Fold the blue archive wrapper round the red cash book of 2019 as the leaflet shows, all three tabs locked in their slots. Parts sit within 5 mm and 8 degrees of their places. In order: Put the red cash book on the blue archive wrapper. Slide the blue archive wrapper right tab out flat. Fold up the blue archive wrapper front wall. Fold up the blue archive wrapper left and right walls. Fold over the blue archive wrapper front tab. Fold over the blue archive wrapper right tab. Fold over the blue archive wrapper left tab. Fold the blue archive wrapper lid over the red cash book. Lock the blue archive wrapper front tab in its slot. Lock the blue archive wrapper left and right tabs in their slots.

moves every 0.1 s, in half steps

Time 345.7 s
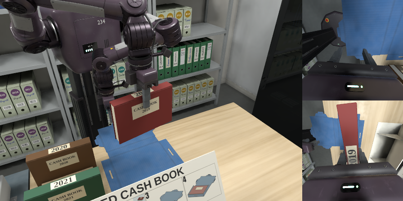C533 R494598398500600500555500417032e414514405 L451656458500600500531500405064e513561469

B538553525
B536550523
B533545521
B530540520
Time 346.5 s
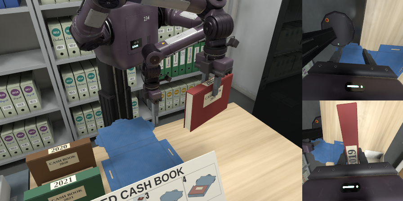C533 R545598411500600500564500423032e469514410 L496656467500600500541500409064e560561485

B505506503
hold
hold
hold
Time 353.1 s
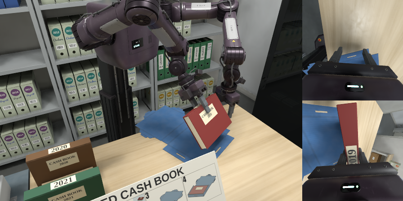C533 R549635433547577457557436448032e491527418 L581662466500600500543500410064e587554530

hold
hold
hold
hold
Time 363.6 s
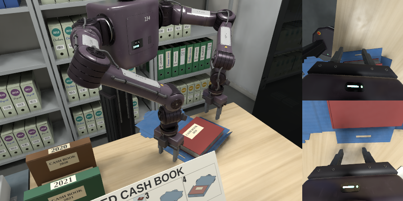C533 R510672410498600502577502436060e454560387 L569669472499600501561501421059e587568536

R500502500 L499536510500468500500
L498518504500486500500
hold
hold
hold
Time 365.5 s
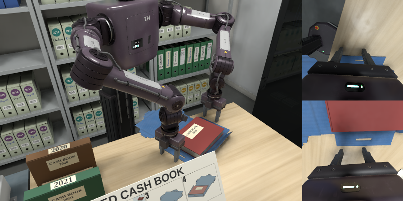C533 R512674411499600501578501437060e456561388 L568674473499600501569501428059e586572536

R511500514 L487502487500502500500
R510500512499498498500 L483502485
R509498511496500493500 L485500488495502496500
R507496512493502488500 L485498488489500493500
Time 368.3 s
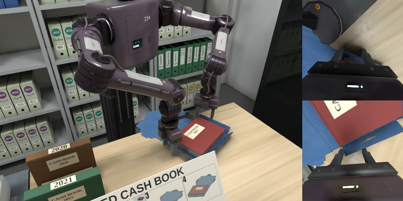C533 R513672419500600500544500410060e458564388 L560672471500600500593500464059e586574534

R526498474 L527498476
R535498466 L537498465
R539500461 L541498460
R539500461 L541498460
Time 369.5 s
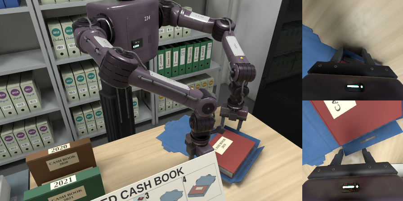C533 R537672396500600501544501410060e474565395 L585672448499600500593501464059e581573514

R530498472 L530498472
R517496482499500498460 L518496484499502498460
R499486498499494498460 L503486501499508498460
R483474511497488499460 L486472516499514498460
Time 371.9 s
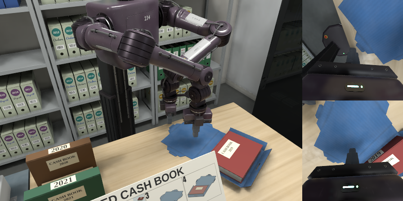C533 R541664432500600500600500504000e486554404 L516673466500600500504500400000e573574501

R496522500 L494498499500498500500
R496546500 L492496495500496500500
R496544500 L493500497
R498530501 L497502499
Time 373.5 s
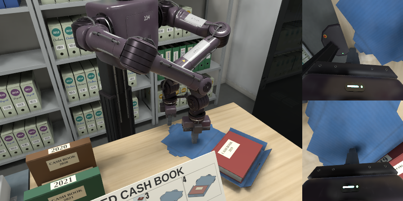C533 R541674431500600500600500504000e487560405 L516674464500600500506500400000e572575500

L509494492
L507490493
L506486494
L506486494
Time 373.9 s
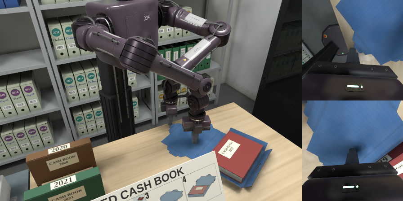C533 R541674431500600500600500504000e487560405 L517672463500600501507501400000e572574500

L507492493
L509496492
L511500491
L511502488
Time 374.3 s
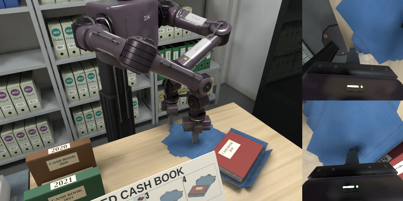C533 R541674431501600500600499504000e487560405 L517672463499600501506501400000e573573500

L511506488
L509508492
L507510493
L506510494
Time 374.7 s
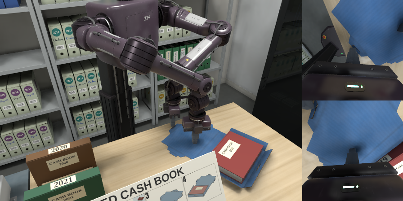C533 R541674431501600500600499504000e487560405 L520673461500600500507500400000e573573501

L504506495
hold
hold
hold
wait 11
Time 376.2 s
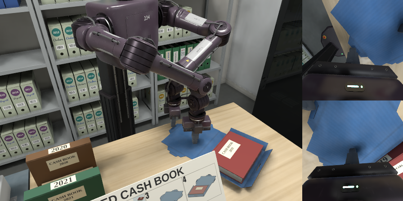C533 R541674431501600499600499504000e487560405 L520673460500600501506501400000e573574500

L502496499
L503488505
L515478519
L532470536
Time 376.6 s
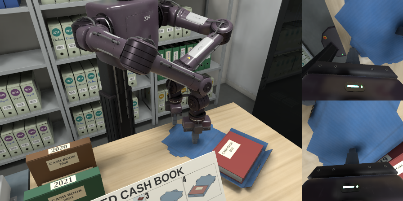C533 R541674431501600500600499504000e487560405 L522671462500600500507500400000e575572503

L555472553e543466565
L572480566
L583488568
L586494561
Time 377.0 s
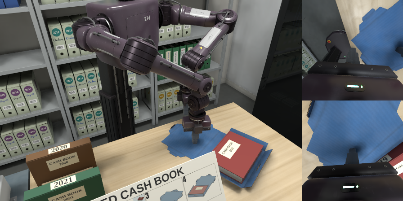C533 R541674431501600500600499504000e487560405 L537666475500600500507500400000e584565521

L592496541
L598498516
L597502481e503482524
L589508458
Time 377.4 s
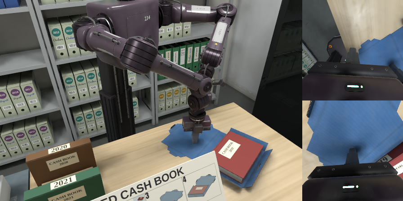C533 R541674431500600499600500504000e487560405 L560667477500600500507500400000e587561536

L563522460
L533534477
L511526491
hold
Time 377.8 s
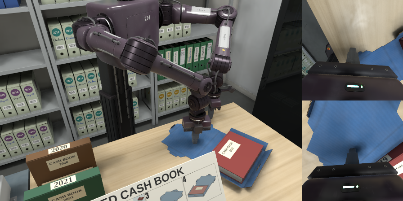C533 R541674431500600500600500504000e487560405 L568672472500600500507500400000e587563532

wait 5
L497498499
hold
hold
L497500499
hold
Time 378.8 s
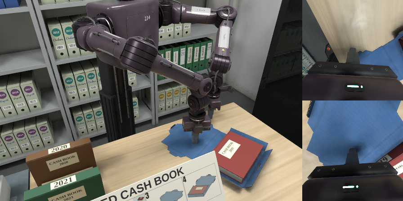C533 R541674431500600499600500504000e487560405 L567672472500600500507500400000e587564532

L497504499
L495512496
L493514493
L491506489
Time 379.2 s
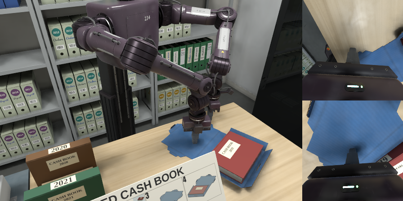C533 R541674431500600499600500504000e487560405 L567674472500600501507500400000e586565531

L491500489
L493496493
L497496499
L502498503
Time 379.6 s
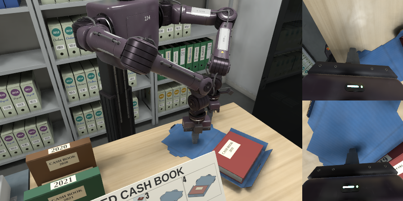C533 R541674431500600499600500504000e487560405 L566674471500600500507500400000e586565530

L504500507
L500502504
L496502498
L490502492
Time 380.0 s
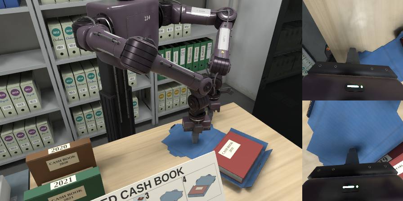C533 R541674431500600499600500504000e487560405 L567674471501600500507500400000e586565530

L489498490
L490494492
L491488494
L491486494
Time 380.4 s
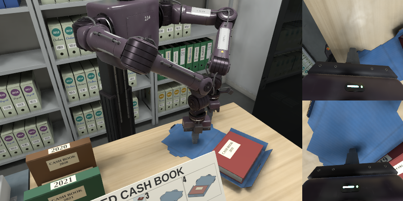C533 R541674431500600499600500504000e487560405 L566673470501600501507500400000e586565529

L490488492
L489492490
L488496489
L487500487
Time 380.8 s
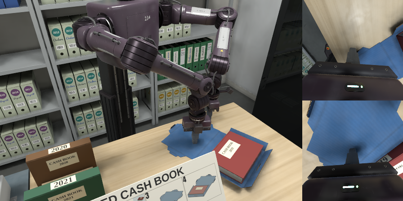C533 R541674431500600499600500504000e487560405 L565672469501600500507500400000e586564528

L488504489
L490506492
L491510494
L490510492
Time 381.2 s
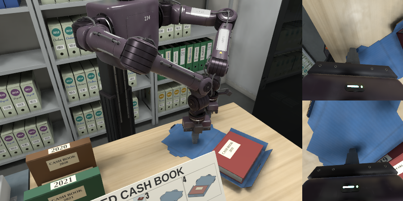C533 R541674431500600499600500504000e487560405 L563673467500600500507500400000e586565526

R495502503 L491508494
R495494503 L491508494
R482486495 L492510495
R464484473
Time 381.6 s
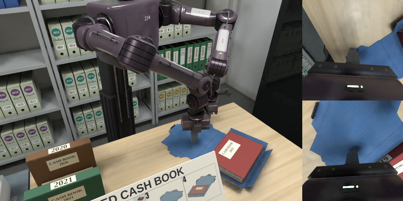C533 R539672430500600500600500504000e486559404 L563674467500600500507500400000e585566525

R441486455
R420484441e432470453
R411482433500498500500e417474451
R408482433e396502448 Le498498489
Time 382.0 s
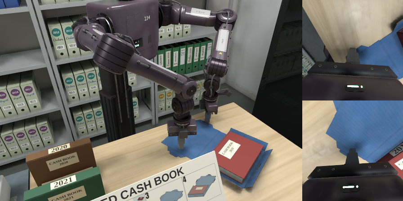C533 R522668417500600499600500505000e471554394 L563674467500600500507500400000e585566526

R421498443501498502500e402526458
R447524460e447528479
R471530480e482518495
R491514494
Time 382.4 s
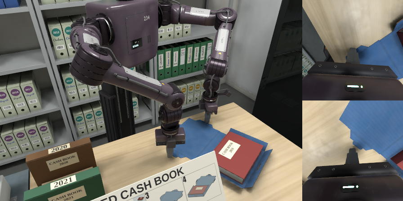C533 R512672410500600500600500506000e457558388 L562674466500600500507500400000e585565525

hold
R501500502
hold
R499500498
R500500493
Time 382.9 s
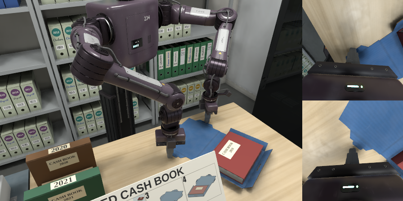C533 R512672410500600500600500506000e457558388 L562674466500600500506500400000e585565525

R502500492
hold
R501504502
R500510504
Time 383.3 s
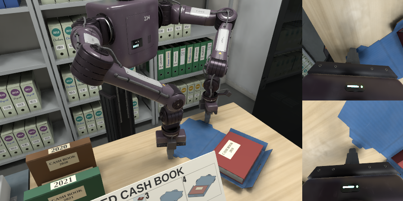C533 R513672409500600500600500506000e457559388 L562674466500600500506500400000e585565525

R504512507
R508506509
R508498509
R503496505
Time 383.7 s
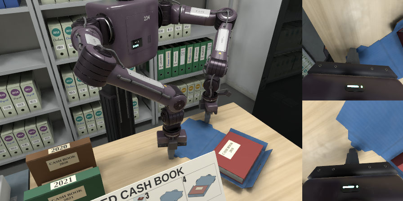C533 R514674410499600500600501506000e459560388 L562674466500600500506500400000e585565525

R501496502
R496498498
R495500496
R496502498
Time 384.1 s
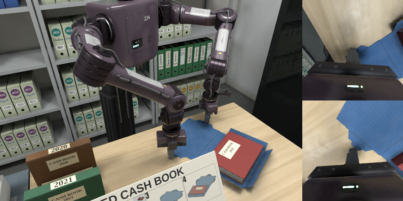C533 R513674410500600500600500506000e458560388 L562674466500600500506500400000e585565525

R501502502
R507502507
R508498509
R505494508
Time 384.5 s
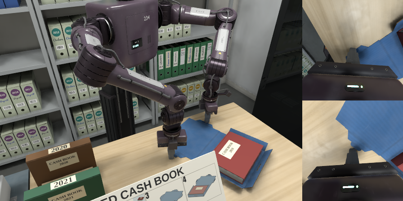C533 R514674410499600499600501506000e459560388 L562674466500600500506500400000e585565525

R505488508
R506486510
R506488510
R507492512
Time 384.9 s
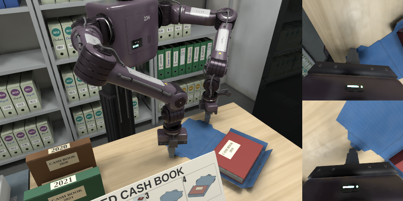C533 R514672410499600499600501505000e459559388 L562674466500600500506500400000e585565525

R510498512
R511502514
R507504512
R506506510
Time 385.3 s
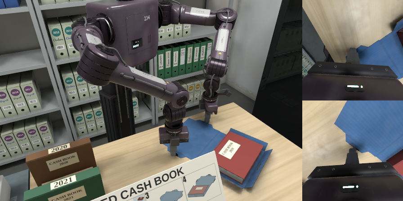C533 R516672412500600500600500506000e460559389 L562674466500600500506500400000e585565525

R505508508
R506510510
R505508508
hold
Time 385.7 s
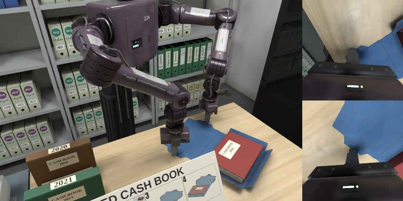C533 R517673414500600499600501506000e462560390 L562674466500600500506500400000e585565525

L498506501
L499498503
L504492510
L512492519
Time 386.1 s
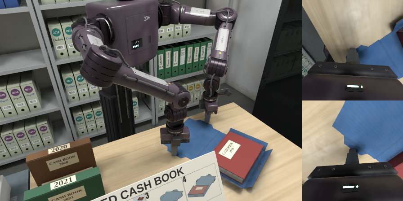C533 R517673414499600500600501506000e462561390 L563673467500600500507500400000e585564526

L508496521500484500540
L495500518500456500540
L482500513500436500540
L477500512500426500540
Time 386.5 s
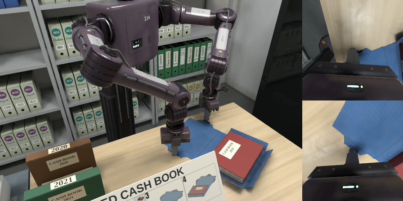C533 R517673414499600500600501506000e462561390 L563673470500600500528500404000e586566530

L474502512500424500540
L476502511500424500540
L478500509500426500540e498512501
L479500511500432500530
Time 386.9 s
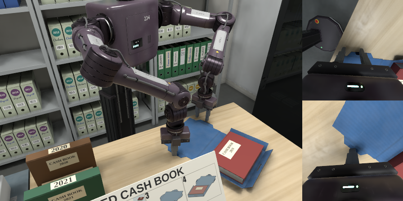C533 R517673414500600500600500506000e462561390 L558673473500600500576500435043e586570532

L484500508500452500500
L493502504501478502500
R498502501 L499500503
R495496496 L499498503500500500500
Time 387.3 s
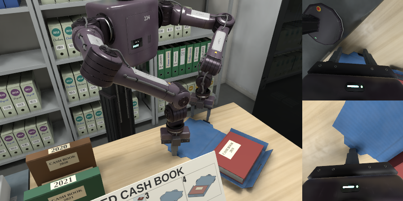C533 R517673414500600500600500506000e462560390 L555673474500600500591500459066e586572533

R488492489 L498498501
R481494481
R479498490500516500540
R483498506500542500540e488504496
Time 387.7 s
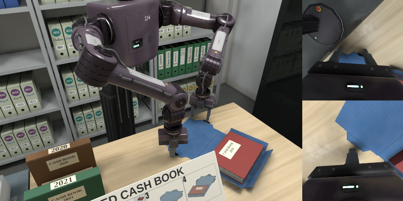C533 R514673411500600500600500501000e458560388 L555673474500600500591500459066e586572533

R486500519500562500540e492514498
R485500521500572500540e489518498
R483502522500576500540e486520497
R484502524500576500538e489518498
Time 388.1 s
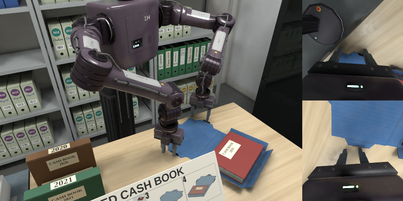C533 R511673415500600500587500451043e455563387 L555673474500600500591500459066e586572533

R486500523500572500500
R487500520500564500500
R490500514500548500500
R494500506
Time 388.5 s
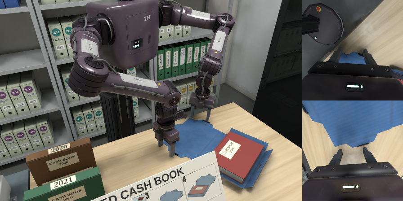C533 R509673419500600500558500419066e453567387 L555673474500600500591500459066e586572533

R498500504500504500500
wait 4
L499500503
hold
hold
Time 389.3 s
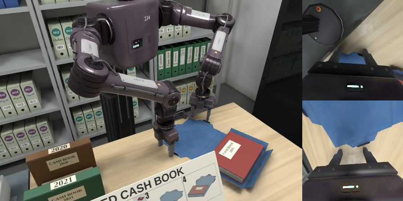C533 R509673419500600500554500416066e453567387 L555673474500600500591500459066e586572533

hold
R501498502500502500500 L502498503
R502496503 L505498504
hold
hold
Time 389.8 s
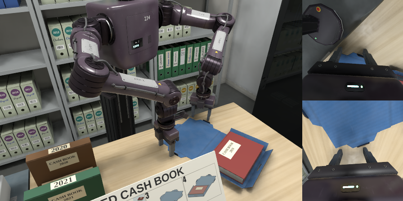C533 R509673420500600500553500415066e453567387 L556673474500600500591500459066e586572533

R499504503 L498504501500502500500
R500508504498498501500 L496508498500504500500
R502506503498494501500 L495506496500506500500
R503502505500490500500 L497502495499510498500
